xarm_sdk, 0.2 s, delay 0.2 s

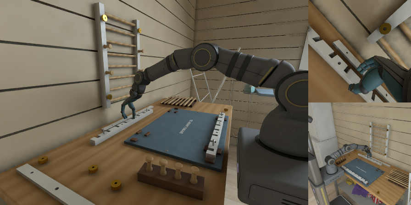R 675 -85 44, -14 0 -99, 99 1 -14, 42, tips 13 12 105, 18 66 106, 4 67 105. Base. Camera 216 518 309, 45 -86 -24, -89 -46 0
arm.set_servo_cartesian([675.3, -85.1, 44.3, -171.8, -0.2, 90.3])
arm.set_gripper_position(438)
arm.move_thumb(12.9, 12.4, 104.6)
arm.move_index(17.6, 66.4, 105.8)
arm.move_middle(3.9, 66.6, 105.0)
base.move(0.0, 0.0, 0.0)

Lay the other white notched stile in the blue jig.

arm.set_servo_cartesian([675.5, -84.6, 27.3, -171.8, -0.2, 90.3])
arm.set_gripper_position(436)
arm.move_thumb(13.0, 12.2, 104.5)
arm.move_index(17.6, 66.7, 105.9)
arm.move_middle(3.8, 67.0, 105.2)
base.move(0.0, -0.1, 0.0)
